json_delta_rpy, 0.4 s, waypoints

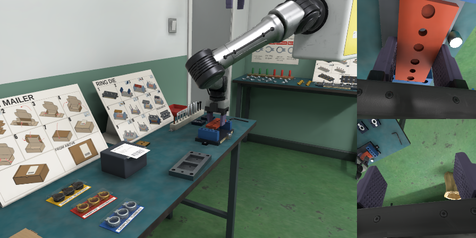R 597 -170 1393, 0 0 -100, 0 -100 0, 94. L 341 271 873, 0 0 -100, -96 -29 0, 50. Base. Camera -418 1217 1271, 69 -65 -31, -68 -73 0

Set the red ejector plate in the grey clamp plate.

{"right": {"position": {"x": 0.3, "y": 0.1, "z": 0.2}}, "left": {"position": {"x": 1.8, "y": 1.2, "z": -3.0}, "rotation": {"roll": 0.0, "pitch": 0.1, "yaw": 0.0}, "grip": 0.42}, "base": {"forward": -0.1, "left": 0.3, "turn_left": 0.0}}
